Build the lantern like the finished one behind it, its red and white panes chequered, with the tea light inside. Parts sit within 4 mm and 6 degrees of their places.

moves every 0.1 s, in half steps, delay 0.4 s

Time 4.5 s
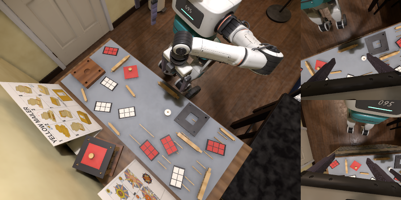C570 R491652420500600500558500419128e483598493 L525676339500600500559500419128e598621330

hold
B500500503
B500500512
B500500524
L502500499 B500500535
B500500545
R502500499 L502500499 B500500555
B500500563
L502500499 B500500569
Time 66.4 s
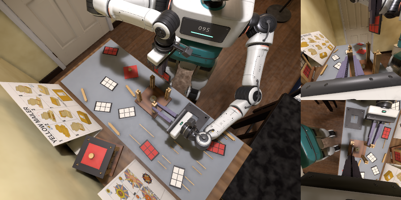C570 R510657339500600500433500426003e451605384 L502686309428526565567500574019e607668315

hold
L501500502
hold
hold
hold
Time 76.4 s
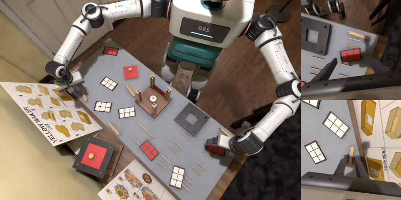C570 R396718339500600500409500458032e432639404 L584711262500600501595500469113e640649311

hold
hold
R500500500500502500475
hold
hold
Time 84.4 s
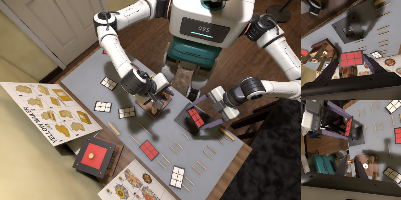C570 R519665312551584518425554461028e456621369 L546678294446582482547511412099e653646316

R503502498
hold
hold
hold
hold
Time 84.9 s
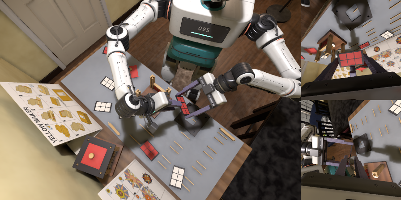C570 R526663302567571522433571478028e466627360 L533672304433571478530500405099e649648314

R507508503
R514516507
R524526510501502497500
R529530511
R523524509500500500500
R512514504
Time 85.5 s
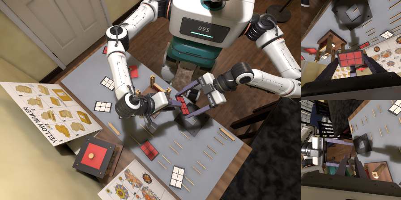C570 R526663302567571522433571478028e465627360 L533672304433571478531500405099e649648314

R506506501
hold
hold
R500500500500500500472
hold
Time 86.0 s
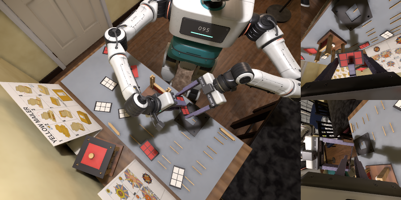C570 R532669304568570522433571479028e463630361 L533672304433571478531500405099e649648314

hold
hold
hold
L500498500
hold
hold
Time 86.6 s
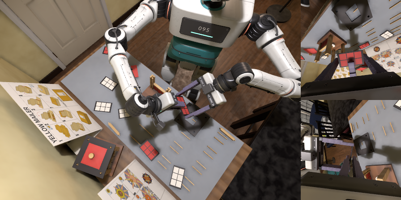C570 R533669304568570522433571479004e463630361 L533672304433571478531500405099e649648314

L500498500498500501514
hold
hold
hold
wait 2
R493494500497498502500
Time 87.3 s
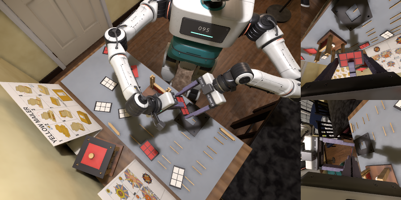C570 R532670304568570522433571478003e463630361 L532672304433571478531500405100e649648314

R480486499490494509500
R453480505481486522500
R422476517473478535500
R399474529467470544500
R388480542466464550500
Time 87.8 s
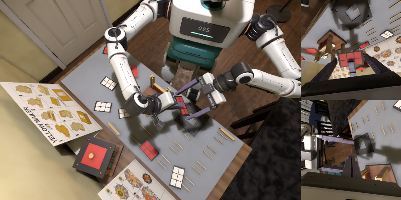C570 R531669304566572521432570477003e463630361 L533672304433571478531499405113e649648314

R387496547470462552500e460450558
R393510548474464551500e459462561
R415520538481468544500e468478548
R450528522490478531500
R480524509495488518500
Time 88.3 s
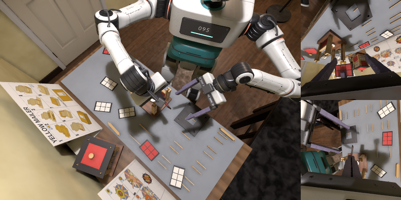C570 R507663312531595510424531443003e457617370 L533672304433571478530500405113e649648314

R494512502
hold
hold
hold
hold
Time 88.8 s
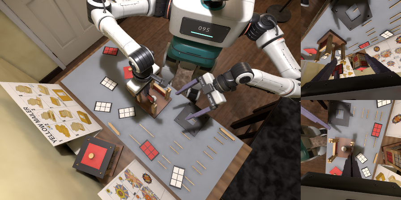C570 R492669319500600500433500426003e450612380 L533672304433571478531500405113e649648314

hold
R500506500
R500510500
R499518503
R501524502
R500524500
R500522500
